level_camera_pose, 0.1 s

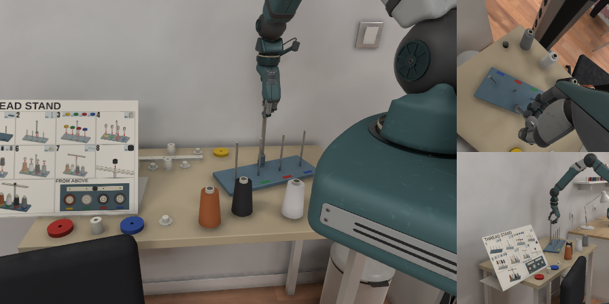R 124 305 942, -8 80 60, 10 60 -79, 21, tips 15 26 125, 24 58 126, 6 67 125. Base. Camera 1309, 1 44 90, 100 -3 0
R531576486492580560510560421021t500500500i500500500m500500500 B500500500

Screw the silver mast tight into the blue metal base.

R531576486492580560510560421018t500501499i500493499
